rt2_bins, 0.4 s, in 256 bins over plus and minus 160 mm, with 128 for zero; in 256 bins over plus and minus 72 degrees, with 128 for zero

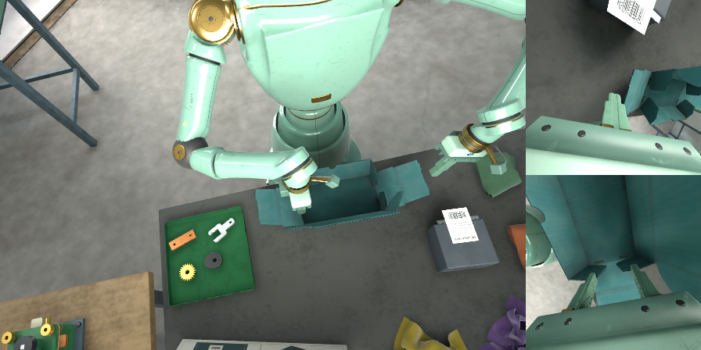R 435 -134 77, 0 0 -100, 100 -4 0, 61. L 442 238 75, 12 -42 -90, -2 -91 42, 0. Base. Camera 737 -169 941, -42 -5 -91, 18 97 -14

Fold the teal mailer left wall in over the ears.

0 128 128 124 128 128 128 164 128 128 128 128 128 128 255 128 128 128
